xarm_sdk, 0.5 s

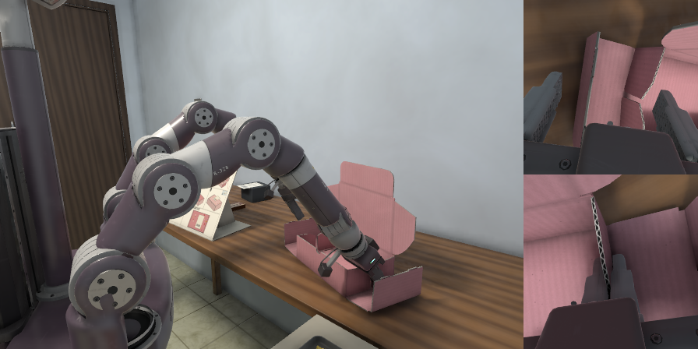R 637 -119 26, 61 4 -79, 6 -100 0, 6. L 606 187 101, 43 -29 -86, 5 -94 34, 94. Base. Camera 135 -680 446, 33 92 -20, 94 -35 -3
right.set_servo_cartesian([637.3, -119.0, 25.9, 179.9, -37.4, 3.6])
right.set_gripper_position(58)
left.set_servo_cartesian([605.6, 186.7, 101.1, 158.1, -22.8, 12.0])
left.set_gripper_position(848)
base.move(0.0, 0.0, 0.0)

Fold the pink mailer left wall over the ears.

right.set_servo_cartesian([641.1, -120.9, 19.0, 179.9, -37.7, 3.3])
right.set_gripper_position(0)
left.set_servo_cartesian([607.3, 184.1, 45.0, 140.2, -19.4, 18.8])
left.set_gripper_position(758)
base.move(0.1, 0.1, 0.0)
